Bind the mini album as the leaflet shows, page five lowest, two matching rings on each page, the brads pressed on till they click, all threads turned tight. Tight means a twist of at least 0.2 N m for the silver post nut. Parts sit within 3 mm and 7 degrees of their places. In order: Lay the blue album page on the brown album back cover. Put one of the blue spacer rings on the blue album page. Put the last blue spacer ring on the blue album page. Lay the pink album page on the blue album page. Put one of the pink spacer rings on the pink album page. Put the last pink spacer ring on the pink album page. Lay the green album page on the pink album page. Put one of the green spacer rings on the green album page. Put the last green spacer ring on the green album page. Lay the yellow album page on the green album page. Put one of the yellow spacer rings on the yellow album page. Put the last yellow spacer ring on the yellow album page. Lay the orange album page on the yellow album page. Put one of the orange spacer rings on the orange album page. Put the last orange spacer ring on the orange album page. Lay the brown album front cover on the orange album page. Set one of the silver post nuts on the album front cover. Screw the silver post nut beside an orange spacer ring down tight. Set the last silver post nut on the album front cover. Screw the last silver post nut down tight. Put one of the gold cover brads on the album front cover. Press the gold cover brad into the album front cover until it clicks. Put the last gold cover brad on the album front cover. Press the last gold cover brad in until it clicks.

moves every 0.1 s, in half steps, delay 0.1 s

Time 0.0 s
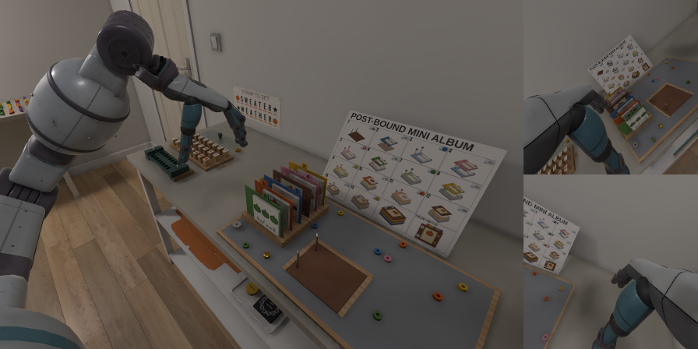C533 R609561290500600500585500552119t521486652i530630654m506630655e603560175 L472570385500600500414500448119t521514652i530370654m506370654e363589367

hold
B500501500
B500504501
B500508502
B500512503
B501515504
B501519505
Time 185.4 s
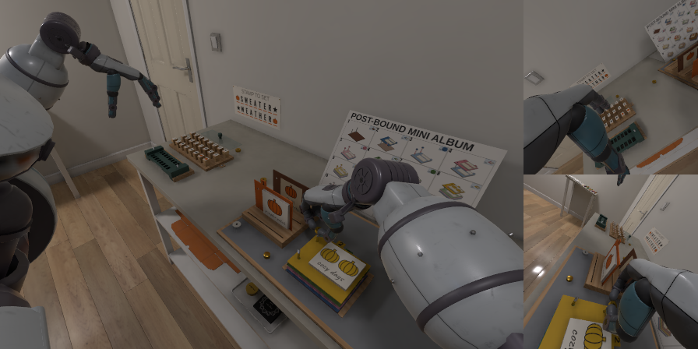C533 R533623371498600503453496588003t524540634i527571636m509556579e558580235 L396570460500600500424500436119t521514652i530370654m506370654e292589424

R500508500
R500508500
R500510500
R500510500
hold
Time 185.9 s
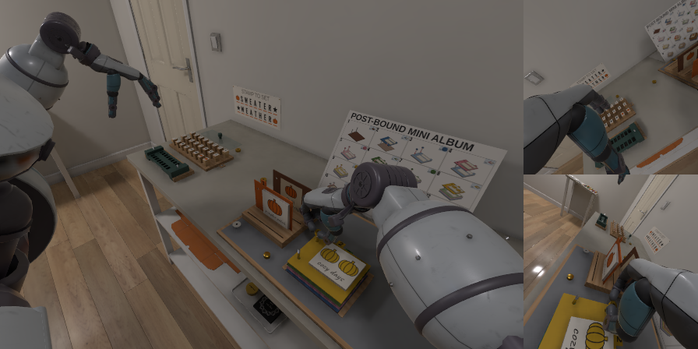C533 R533625371498600503453496588003t524540634i527571636m509556579e558581235 L396570460500600500424500436119t521514652i530370654m506370654e292589424

R500502500
hold
hold
R500512500
R500522500
R500526500
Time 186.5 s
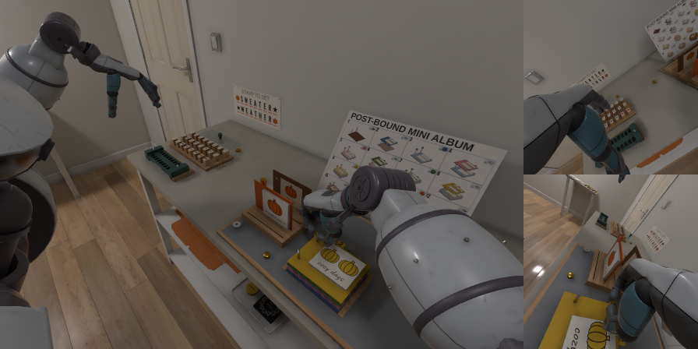C533 R533628370498600503453496588003t524540634i527571636m509556579e558582235 L396570460500600500424500436119t521514652i530370654m506370654e292589424

R500520500
R500512500
hold
hold
Rt502510495i501492496
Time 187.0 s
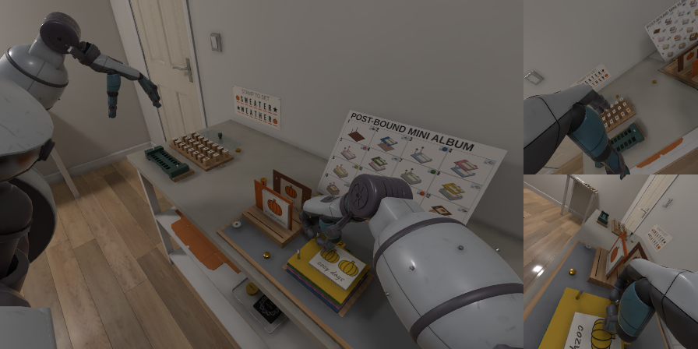C533 R533631371498600503453496588003t524540634i527571636m509556579e558583235 L396570460500600500424500436119t521514652i530370654m506370654e292589424

Rt501503499i501497499
Rt500499500i500501500
hold
Rt500498500
Rt500498500i500504500m500499503
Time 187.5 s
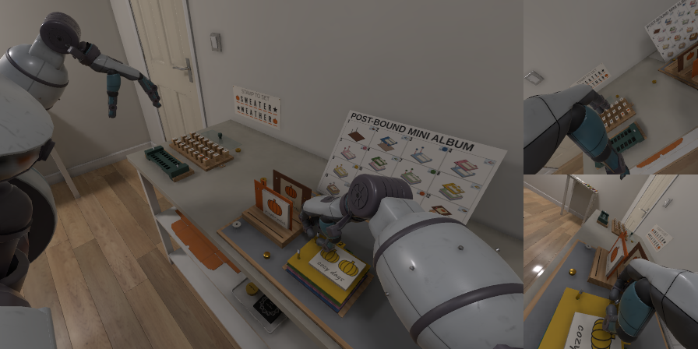C533 R533631371498600503453496588005t524539634i527572636m509556579e558583235 L396570460500600500424500436119t521514652i530370654m506370654e292589424

Rt500496499i499508499m500498508
Rt500498499i499507499m500498509
Rt500500499m500499509
Rm500500506
Rt500501500m500501504
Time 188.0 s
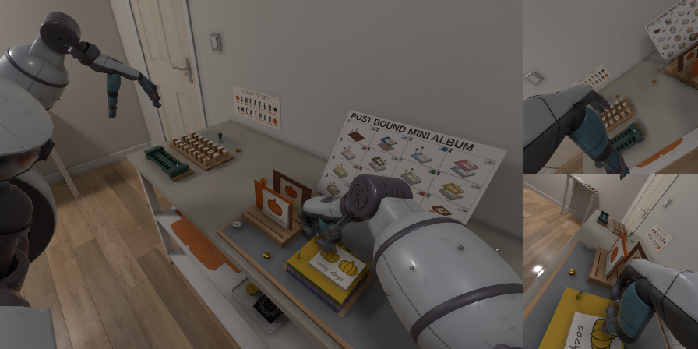C533 R533631371498600503453496588009t524537633i526579635m509554590e558583235 L396570460500600500424500436119t521514652i530370654m506370654e292589424

hold
Rm500500502
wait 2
R500478500t500496500i499503500e501484503
R503456499e502476501
R519444491t500497500e501474494
